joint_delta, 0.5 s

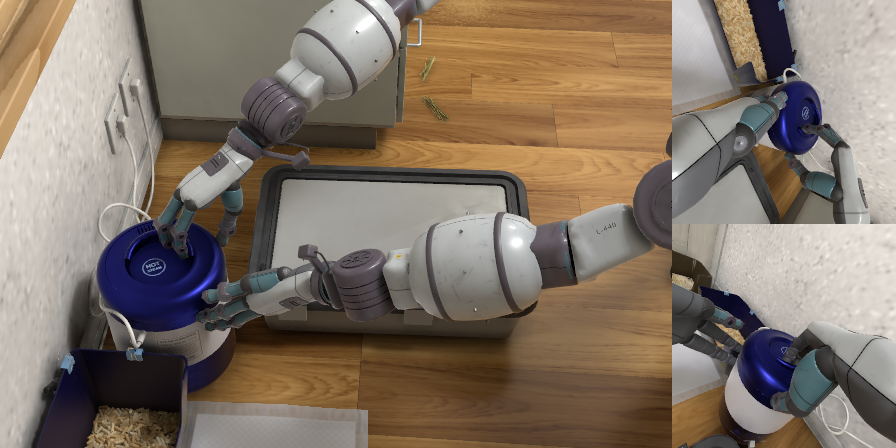R joints 61 57 -26 77 46 -22 23, 854 -602 249, 27 4 -96, 95 -15 26, 53, tips 20 21 153, 28 94 154, 5 97 152. L joints 97 -23 -75 23 -65 22 -134, 824 -519 276, -21 -97 -8, -71 10 70, 39, tips 72 -128 91, 38 -181 115, 6 -194 120. Torso joints 27. Camera 1369 351 1396, -45 -53 -72, -76 65 -1

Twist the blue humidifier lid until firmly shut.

R504500486493523508480485t505542488i502468492m501484499 L512529435546525479553487i497512514m498515516
